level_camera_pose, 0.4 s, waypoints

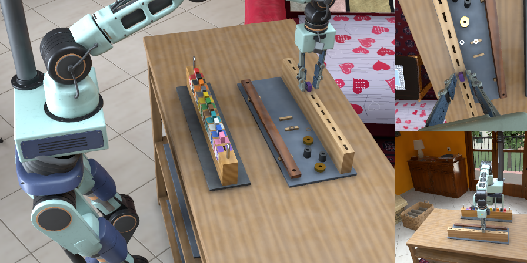R 310 1062 1516, 0 100 0, -97 0 -23, 30. Base. Camera 1169, -1 63 77, 100 1 0
R578765629500600500403500477030 B500500500

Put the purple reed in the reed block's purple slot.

R578765629500600500403500477009
